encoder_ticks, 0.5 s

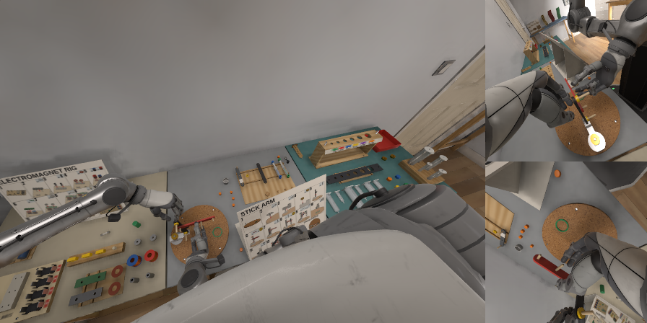R joints 11 5 -90 94 -39 -96 -83, 372 56 161, 99 -10 -6, -6 0 -100, 36, tips 14 25 134, 26 77 135, 7 77 135, -11 43 71. L joints 44 55 -67 118 92 -57 -36, 433 134 215, -21 3 -98, 15 99 0, 11, tips 16 -37 134, 25 -64 135, 7 -64 135, -11 -65 131. Torso joints 940. Base. Head -24 52. Camera 123 -29 851, 56 -25 -79, -41 -91 0
2172,2110,1023,3122,1603,957,1101,36,14,25,134,26,77,135,7,77,135,-11,43,71,2550,2674,1286,3391,3100,1405,1638,11,16,-37,134,25,-64,135,7,-64,135,-11,-65,131,940,0,0,2048,1774,2640

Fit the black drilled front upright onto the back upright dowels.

2149,2099,985,3122,1581,927,1118,36,14,24,134,26,77,135,7,77,135,-11,43,71,2550,2674,1286,3390,3101,1404,1638,11,17,-37,134,25,-64,135,7,-64,135,-11,-65,131,939,0,0,2048,1774,2640
